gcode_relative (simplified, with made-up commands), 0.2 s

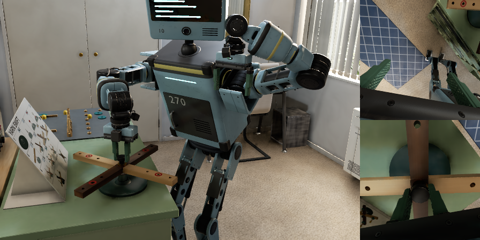R 558 55 112, 1 0 -100, -36 93 0, 32. L 320 351 368, 0 -1 -100, 0 -100 1, 110. Base. Camera 1346 941 643, -75 -59 -31, -62 78 1

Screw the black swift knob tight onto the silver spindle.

T1 G91 G1 X0.0 Y0.0 Z0.0 A0.0 B0.0 C-22.6 S22.5
